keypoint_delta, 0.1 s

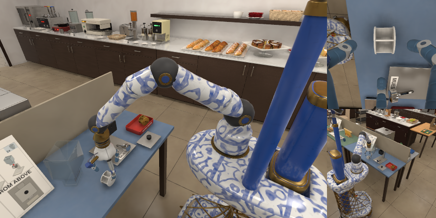R -246 668 546, 1 100 0, -57 1 82, 90, tips 0 -52 147, 46 27 147, -46 27 147. Base. Camera 761, 0 54 84, 100 0 0

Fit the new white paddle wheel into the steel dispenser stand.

R497521506490501518511500484t500509499i490494500m510495500
